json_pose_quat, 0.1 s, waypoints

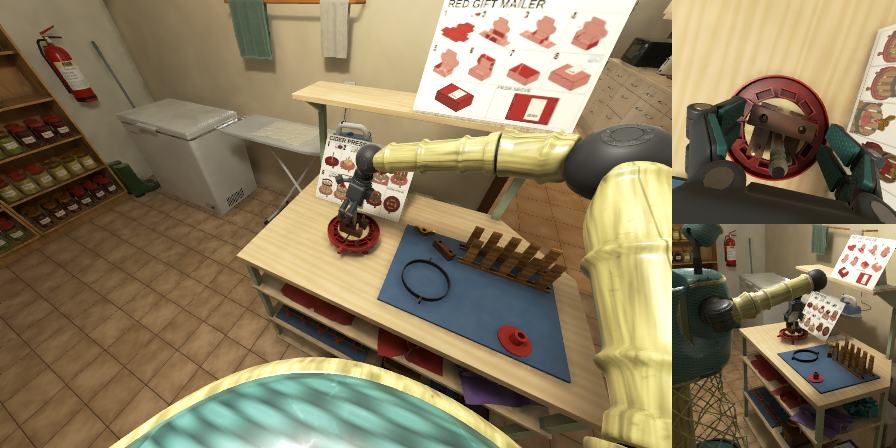R 766 204 143, 3 24 -97, 99 -13 0, 98. Base. Camera 127 29 711, 68 24 -69, 34 -94 0
{"arm": {"position": [0.766, 0.204, 0.143], "rotation": [0.079, -0.745, -0.656, -0.092], "gripper": 0.098}, "base": [0.000, 0.000, 0.000]}

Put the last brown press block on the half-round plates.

{"arm": {"position": [0.779, 0.081, 0.143], "rotation": [0.029, -0.640, -0.768, -0.027], "gripper": 0.095}, "base": [0.000, 0.000, -0.001]}
